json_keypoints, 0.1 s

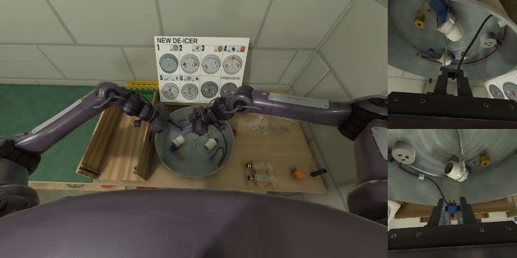R 447 56 137, 0 70 -71, -100 0 0, 28. L 448 82 147, 0 -71 -71, 100 4 -3, 16. Base. Camera 124 3 682, 51 2 -86, 3 -100 0
{"right": {"points": [446.3, -29.0, 222.3, 470.8, 55.5, 137.3, 423.0, 55.7, 137.2]}, "left": {"points": [447.7, 166.7, 231.6, 465.8, 82.4, 146.3, 430.0, 81.2, 147.4]}, "base": [0.0, 0.0, 0.000]}

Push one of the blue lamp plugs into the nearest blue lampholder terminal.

{"right": {"points": [446.4, -52.9, 245.6, 471.1, 31.6, 160.6, 423.3, 31.8, 160.4]}, "left": {"points": [447.4, 166.7, 232.0, 457.8, 82.2, 146.8, 437.8, 81.5, 147.4]}, "base": [-0.1, -0.1, 0.000]}
